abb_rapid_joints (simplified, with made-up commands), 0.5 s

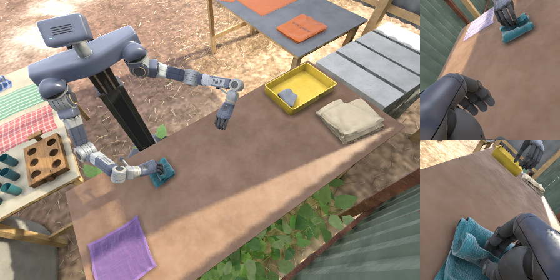R joints 19 35 -45 70 72 -76 -72, 483 13 836, 0 25 -97, -1 97 25, 3, tips 15 42 122, 21 60 125, 4 59 125, -13 54 121, -28 56 109. L joints 64 63 -46 47 86 -102 -91, 483 462 932, 5 -13 -99, -39 91 -14, 47, tips 15 -16 124, 21 -78 125, 4 -78 126, -13 -79 121, -28 -81 109. Torso joints 596. Base. Camera 1148 82 1959, -50 22 -84, 52 85 -9
T_ROB_R: MoveAbsJ [18.9,34.8,-45.4,69.8,72.4,-75.7,-71.7], v10, fine, tool0;
T_ROB_R: g_MoveTo 2.6;
T_ROB_R: Set_thumb [15.4,41.9,122.4];
T_ROB_R: Set_index [21.1,59.7,125.4];
T_ROB_R: Set_middle [4.5,59.3,125.0];
T_ROB_R: Set_ring [-12.9,54.4,121.3];
T_ROB_R: Set_little [-27.7,55.8,108.9];
T_ROB_L: MoveAbsJ [64.1,62.9,-46.3,46.6,86.2,-101.6,-90.6], v10, fine, tool0;
T_ROB_L: g_MoveTo 46.8;
T_ROB_L: Set_thumb [14.9,-16.0,124.0];
T_ROB_L: Set_index [21.0,-78.0,125.3];
T_ROB_L: Set_middle [4.0,-77.6,125.6];
T_ROB_L: Set_ring [-12.7,-78.6,121.1];
T_ROB_L: Set_little [-27.6,-80.5,109.3];
Set_torso [596.4];
Set_base [0.0,0.0,0.0];

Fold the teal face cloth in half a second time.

T_ROB_R: MoveAbsJ [18.2,36.3,-46.8,70.6,69.2,-76.5,-68.1], v20, fine, tool0;
T_ROB_R: g_MoveTo 12.4;
T_ROB_R: Set_thumb [15.3,31.9,124.9];
T_ROB_R: Set_index [20.9,61.4,125.6];
T_ROB_R: Set_middle [4.4,61.2,125.3];
T_ROB_R: Set_ring [-12.9,61.9,121.4];
T_ROB_R: Set_little [-27.7,63.8,108.9];
T_ROB_L: g_MoveTo 47.0;
T_ROB_L: Set_thumb [15.5,-16.0,124.0];
T_ROB_L: Set_index [20.9,-77.6,125.3];
T_ROB_L: Set_middle [4.0,-77.7,125.6];
T_ROB_L: Set_ring [-12.7,-78.0,121.1];
T_ROB_L: Set_little [-27.5,-80.3,109.3];
Set_base [0.0,-0.1,0.0];
